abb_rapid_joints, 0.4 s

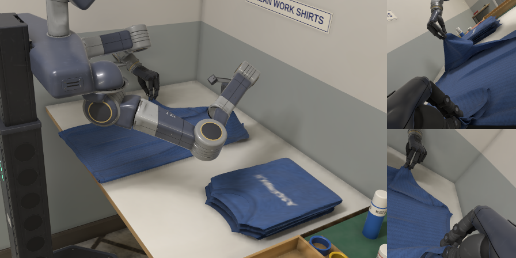R joints 38 78 -66 72 100 -69 -40, 589 -107 978, 8 19 -98, 38 90 20, 0, tips 14 39 125, 25 48 125, 7 50 126, -10 43 56, -22 42 51. L joints 0 94 120 77 -65 -112 -144, 495 271 871, 16 -38 -91, -34 84 -41, 0, tips 15 -39 125, 25 -48 125, 6 -49 126, -10 -43 56, -22 -42 51. Torso joints 510. Base. Camera -368 -1301 1692, 50 72 -47, 84 -54 7
T_ROB_R: MoveAbsJ [37.9,78.0,-66.1,71.8,100.5,-69.5,-39.6], vmax, fine, tool0;
T_ROB_R: g_MoveTo 0.0;
T_ROB_R: Set_thumb [14.2,39.0,125.1];
T_ROB_R: Set_index [24.6,48.4,125.2];
T_ROB_R: Set_middle [6.7,49.8,125.8];
T_ROB_R: Set_ring [-10.1,42.6,55.7];
T_ROB_R: Set_little [-21.8,41.8,51.0];
T_ROB_L: MoveAbsJ [0.3,93.9,120.4,77.2,-65.3,-111.8,-143.8], vmax, fine, tool0;
T_ROB_L: g_MoveTo 0.0;
T_ROB_L: Set_thumb [14.6,-39.4,125.1];
T_ROB_L: Set_index [25.0,-47.9,125.0];
T_ROB_L: Set_middle [6.4,-48.8,126.4];
T_ROB_L: Set_ring [-10.1,-42.8,55.7];
T_ROB_L: Set_little [-21.7,-41.6,50.8];
Set_torso [509.6];
Set_base [0.0,0.0,0.0];

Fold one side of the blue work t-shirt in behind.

T_ROB_R: MoveAbsJ [29.9,84.8,-68.2,67.1,99.3,-69.9,-32.9], vmax, fine, tool0;
T_ROB_R: Set_thumb [20.9,80.6,101.6];
T_ROB_R: Set_index [16.9,29.4,115.2];
T_ROB_R: Set_middle [3.7,30.1,113.1];
T_ROB_R: Set_ring [-10.6,42.2,56.0];
T_ROB_R: Set_little [-21.4,41.8,51.0];
T_ROB_L: Set_thumb [20.4,-80.2,102.3];
T_ROB_L: Set_index [16.5,-29.1,115.6];
T_ROB_L: Set_middle [3.2,-28.4,112.7];
T_ROB_L: Set_ring [-10.6,-42.4,56.1];
T_ROB_L: Set_little [-21.0,-40.8,51.7];
Set_base [-0.2,0.0,0.0];
